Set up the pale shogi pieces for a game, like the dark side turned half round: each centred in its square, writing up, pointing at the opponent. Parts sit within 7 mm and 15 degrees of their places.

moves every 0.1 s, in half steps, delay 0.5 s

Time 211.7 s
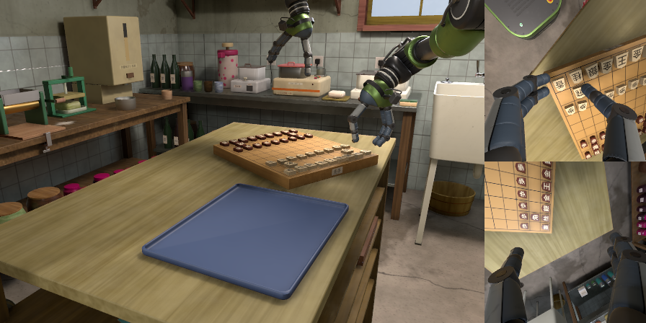C518 R538524573478596515430474566126t500425646i512574647m488574647e607450526 L584567508485598488404482480055t500537646i512465647m488464647e609487436

L425454504506480471500
L444454502503484478500
L460454500502488483500
L476456498
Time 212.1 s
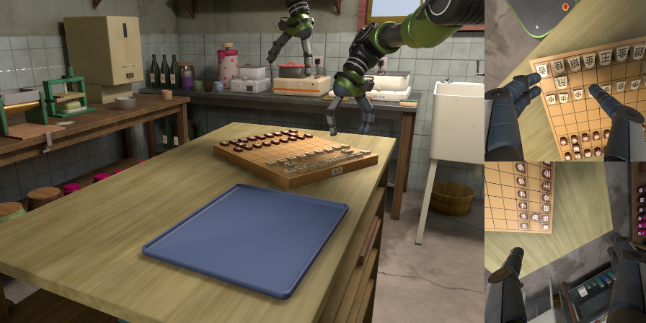C518 R538524573478596515430474566126t500425646i512574647m488574647e607450526 L570561509506599487406502467074t500546646i512455647m488455647e599484439

L489458498501496494500
L496472498
hold
hold
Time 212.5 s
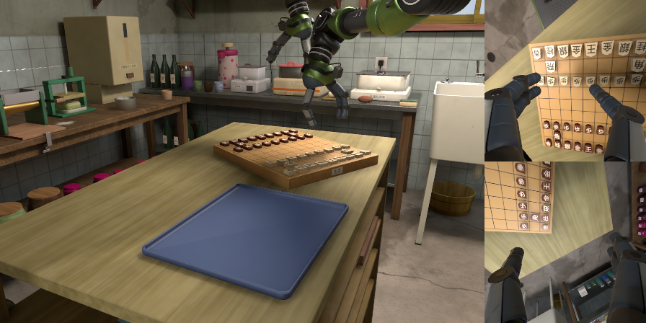C518 R537524573478596515430474566126t500425646i512574647m488574647e607450526 L557553511526596492413520455075t500547646i512455647m488455647e588480443

L500498497
hold
L501498494
L501500484501502502500
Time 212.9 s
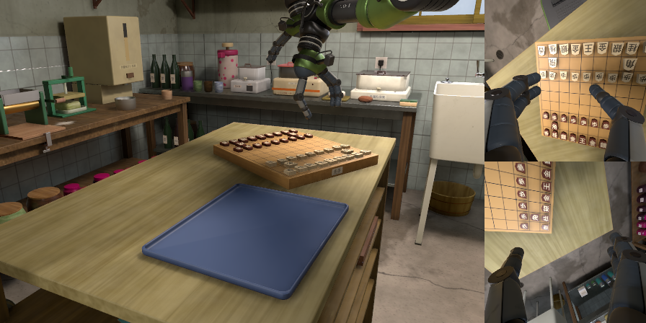C518 R537524573478596515430474566126t500425646i512574647m488574647e607450526 L553547511531595494416524452075t500547646i512455647m488455647e585479443

L500504470
L498512447501502504500
L494518425
L492526399499502506500
L490530377499502508500
L489536358500500510500
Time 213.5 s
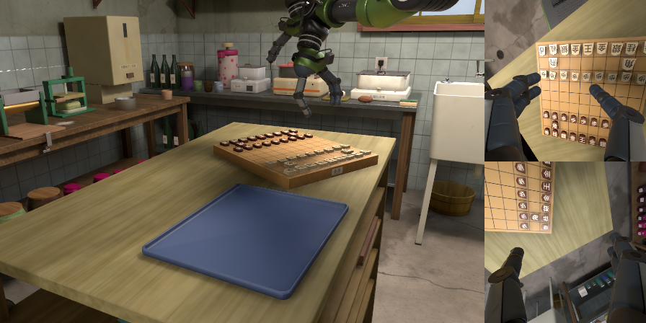C518 R537524573478596515430474566126t500425646i512574647m488574647e607450526 L553546511531595494416524452075t500547646i512455647m488455647e585479443

L487538350500498510500
L488538347500496510500
L489538346497494510500
L489540346497490510500
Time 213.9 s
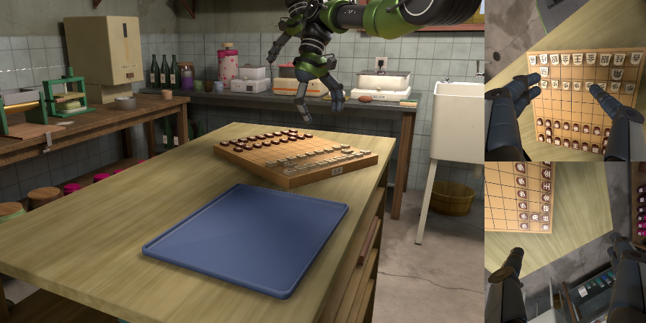C518 R537524573478596515430474566126t500425646i512574647m488574647e607450526 L552549499529596494415523453075t500547646i512455647m488455647e588486432

L488540347497488510500
L488540347497484510500
L488540347497480512500
L489540346497474512500
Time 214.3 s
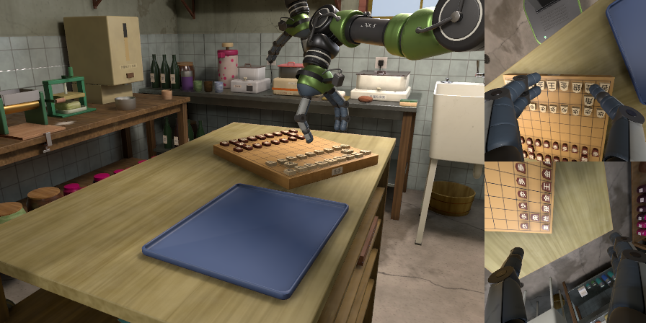C518 R537524573479596515430474566126t500425646i512574647m488574647e607450526 L550556475523597494414518453075t500547646i512455647m488455647e596496411

L489538346496470511500
L488536351497468510500
L490536360496468508500
L490532377496468508500
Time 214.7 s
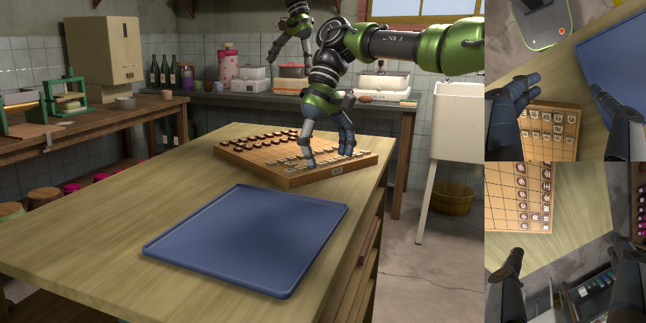C518 R537524573479596515430474566126t500425646i512574647m488574647e607450526 L547563448518598495416513447075t500547646i512455647m488455647e606499393

L492528396496472508500
L493520420495478506500
L497514442496484505500
L498506464497490502500
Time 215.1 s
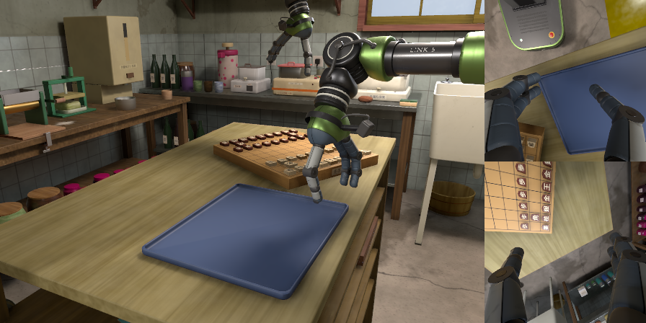C518 R537524573478596515430474566126t500425646i512574647m488574647e607450526 L545569425514599496424507435075t500547646i512455647m488455647e617498382

L500504480498494501500
hold
hold
L500498500
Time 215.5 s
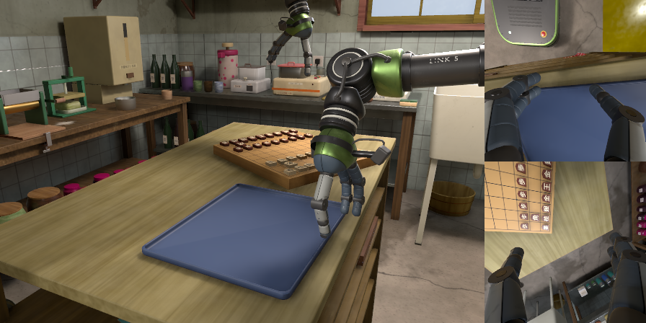C518 R537524573478596515430474566126t500425646i512574647m488574647e607450526 L543575402510599496438503421075t500547646i512455647m488455647e624497382

hold
hold
hold
hold
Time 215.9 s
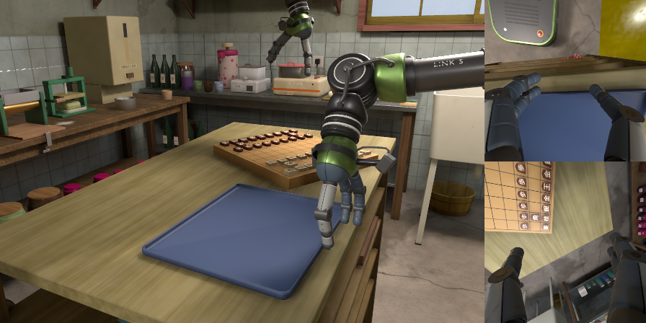C518 R537524573479596516430474566126t500425646i512574647m488574647e607450526 L543576398509599496442502419075t500547646i512455647m488455647e625497383

hold
L503500500
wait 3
L502510499
L500518500
L500524500
L500520500
L502516499
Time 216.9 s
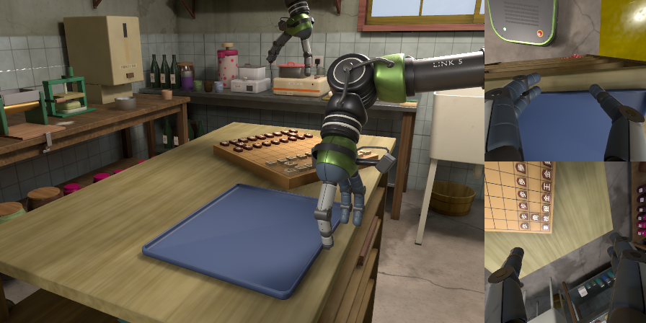C518 R537524573479596516430474566126t500425646i512574647m488574647e607450526 L543576398509599495442501419075t500547646i512455647m488455647e625497383

L500514500
L496510501
L485504504
L470500507
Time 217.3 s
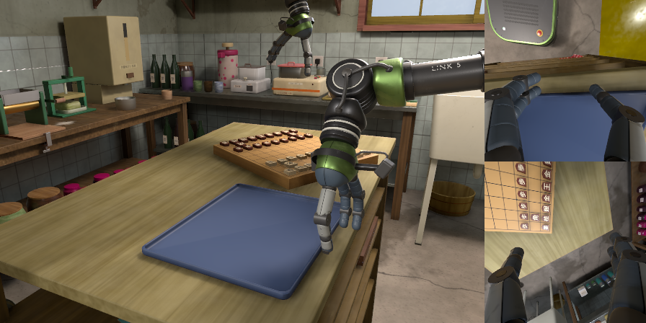C518 R537524573479596516430474566126t500425646i512574647m488574647e607450526 L543578398509599495442501418075t500547646i512455647m488455647e624497383

L452498513
L434498519
L420498523
L409498526
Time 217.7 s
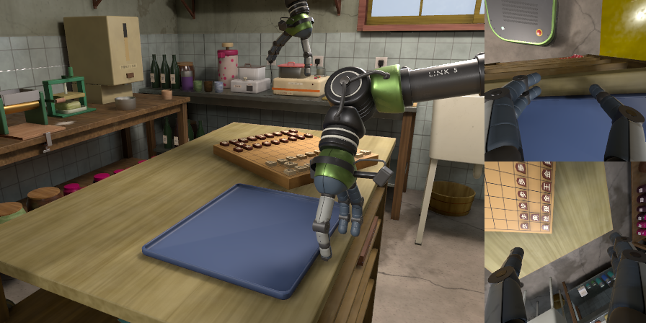C518 R537524573479596516430474566126t500425646i512574647m488574647e607450526 L542581398509599495442501419075t500547646i512455647m488455647e623498383

L405498526
L403498528
L402498529
L400498527
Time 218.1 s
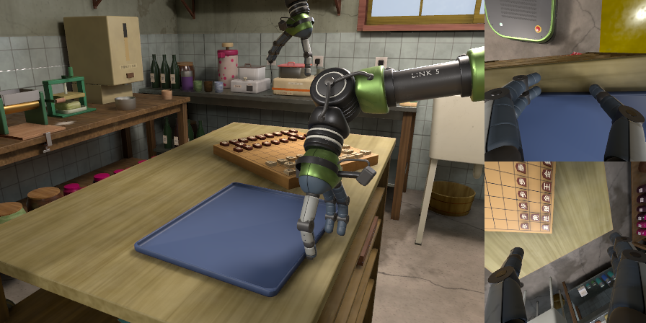C518 R538524573478596516430474566126t500425646i512574647m488574647e607450526 L535581400509599495442502418075t500547646i512455647m488455647e616498386

L400496527
L405496526m500501499
L410496527
L422498523
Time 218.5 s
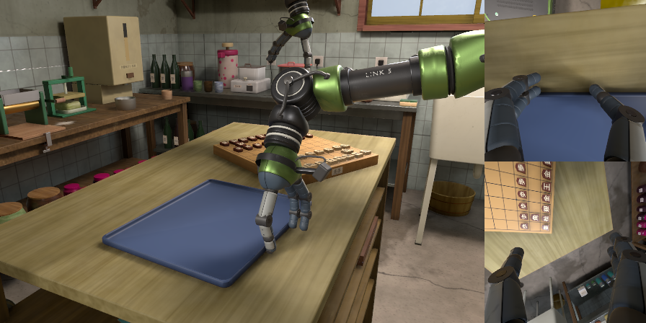C518 R537524573479596516430474566126t500425646i512574647m488574647e607450526 L521582404509599495442502419075t500547646i512455647m488454647e601499392

L434496519m500501500
L451496514
L464496509
L481498504
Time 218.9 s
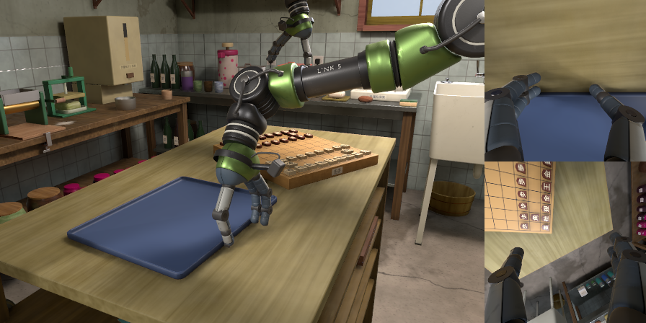C518 R537524573479596516430474566126t500425646i512574647m488574647e607450526 L501581410509599495442502419075t500547646i512455647m488454647e583495399

L491496502
L500490500
L506482498m500501501
L509468498
